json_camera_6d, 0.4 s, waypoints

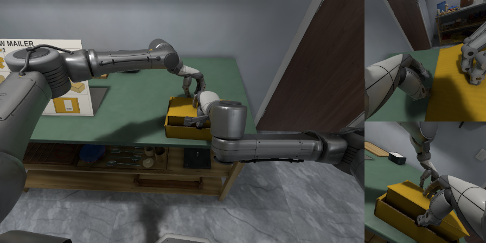R 55 -27 619, -17 39 90, 0 -92 40, 60, tips 12 13 134, 25 89 135, 6 89 135, -11 89 131. L 54 -110 742, 13 80 59, -87 38 -33, 28, tips 15 -28 134, 25 -72 135, 6 -72 135, -11 -73 131. Base. Camera 561, 0 -65 -76
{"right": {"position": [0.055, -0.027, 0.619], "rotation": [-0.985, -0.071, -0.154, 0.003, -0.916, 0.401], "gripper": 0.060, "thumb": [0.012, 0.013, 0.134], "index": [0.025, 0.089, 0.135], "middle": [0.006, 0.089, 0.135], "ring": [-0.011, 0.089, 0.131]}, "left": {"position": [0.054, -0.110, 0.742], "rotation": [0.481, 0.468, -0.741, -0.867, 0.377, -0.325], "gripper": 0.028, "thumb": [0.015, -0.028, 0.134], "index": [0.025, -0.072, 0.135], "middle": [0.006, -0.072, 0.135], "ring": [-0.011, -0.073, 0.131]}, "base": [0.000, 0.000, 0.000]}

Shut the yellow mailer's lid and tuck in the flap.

{"right": {"position": [0.056, -0.019, 0.612], "rotation": [-0.972, -0.113, -0.204, -0.014, -0.844, 0.537], "gripper": 0.078, "thumb": [0.011, 0.004, 0.134], "index": [0.025, 0.100, 0.135], "middle": [0.007, 0.103, 0.135], "ring": [-0.011, 0.102, 0.131]}, "left": {"position": [0.055, -0.109, 0.742], "rotation": [0.483, 0.468, -0.740, -0.866, 0.378, -0.327], "gripper": 0.050, "thumb": [0.013, -0.014, 0.134], "index": [0.025, -0.083, 0.135], "middle": [0.006, -0.084, 0.135], "ring": [-0.011, -0.084, 0.131]}, "base": [0.000, 0.000, 0.000]}
